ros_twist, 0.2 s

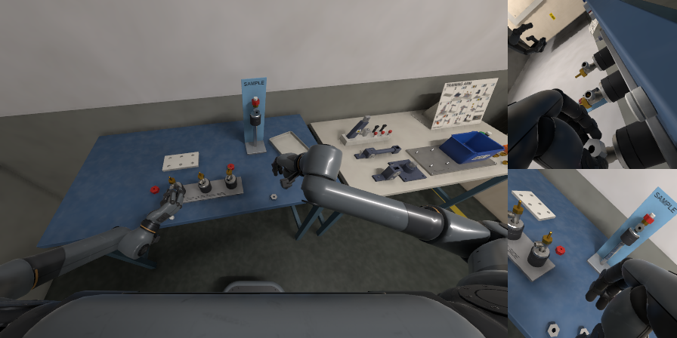R 462 -99 212, 0 1 -100, 93 37 0, 43, tips 17 17 123, 26 77 124, 6 76 124, -13 40 67. L 486 335 86, 98 18 -1, -18 96 -23, 21, tips 17 -27 124, 25 -64 125, 6 -66 125, -13 -41 66. Base. Head 0 52. Camera 125 0 697, 62 0 -79, 0 -100 0

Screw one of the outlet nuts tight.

right_twist: {linear: {x: 0.000, y: 0.000, z: 0.000}, angular: {x: 0.00, y: 0.00, z: 0.00}}
right_gripper: {position: 0.043}
right_thumb: {thumb_x: 0.000, thumb_y: 0.000, thumb_z: 0.000}
right_index: {index_x: 0.000, index_y: 0.000, index_z: 0.000}
right_middle: {middle_x: 0.000, middle_y: 0.000, middle_z: 0.000}
right_ring: {ring_x: 0.000, ring_y: 0.000, ring_z: 0.000}
left_twist: {linear: {x: 0.001, y: 0.007, z: 0.001}, angular: {x: 1.30, y: 0.22, z: 0.00}}
left_gripper: {position: 0.005}
left_thumb: {thumb_x: 0.005, thumb_y: -0.027, thumb_z: -0.011}
left_index: {index_x: 0.001, index_y: 0.015, index_z: -0.004}
left_middle: {middle_x: 0.000, middle_y: 0.005, middle_z: -0.009}
left_ring: {ring_x: 0.000, ring_y: 0.001, ring_z: -0.012}
cmd_vel: {linear: {x: 0.000, y: 0.000}, angular: {z: 0.00}}
head: {pan: 0.00, tilt: 0.00}
